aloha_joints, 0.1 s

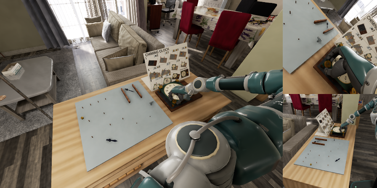R joints 65 123 -106 108 117 -17 -35, 240 -550 88, -2 0 -100, 100 -8 -2, 30, tips 15 24 125, 24 69 125, 6 69 125, -10 41 66, -21 40 59. Torso joints 653. Base. Head -49 47. Camera 102 -66 644, 45 -51 -73, -75 -66 0
[1.136, 2.138, -1.852, 1.892, 2.049, -0.292, -0.604, 0.31, 0.015, 0.024, 0.125, 0.024, 0.069, 0.125, 0.006, 0.069, 0.125, -0.010, 0.041, 0.066, -0.021, 0.040, 0.059, 0.653, 0.000, 0.000, 0.000, -0.849, 0.822]

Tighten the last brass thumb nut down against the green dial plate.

[1.366, 2.144, -1.914, 1.798, 2.177, -0.566, -0.981, 0.31, 0.015, 0.024, 0.125, 0.024, 0.069, 0.125, 0.006, 0.069, 0.125, -0.010, 0.041, 0.066, -0.021, 0.040, 0.060, 0.650, 0.000, 0.000, 0.000, -0.847, 0.822]
